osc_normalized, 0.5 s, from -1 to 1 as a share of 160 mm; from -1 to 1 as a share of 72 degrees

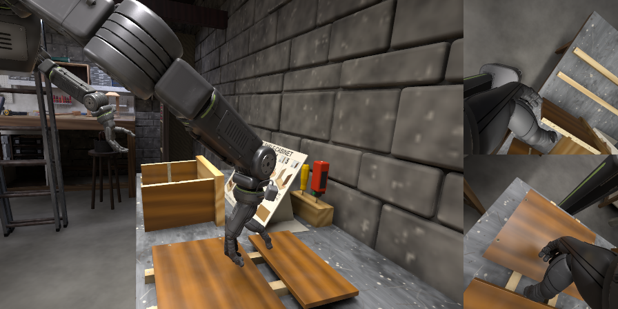R 455 -446 99, 45 -27 -85, -73 44 -53, 56, tips 13 5 104, 17 74 105, 3 73 105, -11 74 102, -22 74 92. L 418 298 232, 77 -47 -42, 36 -22 91, 56, tips 13 -5 104, 17 -73 106, 3 -74 105, -11 -74 102, -23 -75 92. Base. Camera 97 -803 406, 61 77 -19, 79 -61 5

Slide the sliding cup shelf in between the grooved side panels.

[0.003, -0.008, -0.006, 0.002, 0.000, 0.000, -0.40, 0.000, 0.000, 0.000, 0.000, 0.000, 0.000, 0.000, 0.000, 0.000, 0.000, 0.000, 0.000, 0.000, 0.000, 0.000, 0.002, -0.012, 0.002, 0.002, 0.000, 0.000, -0.39, 0.000, 0.000, 0.000, 0.000, 0.000, 0.000, 0.000, 0.000, 0.000, 0.000, 0.000, 0.000, 0.000, 0.000, 0.000, -0.021, -0.612, 0.162]
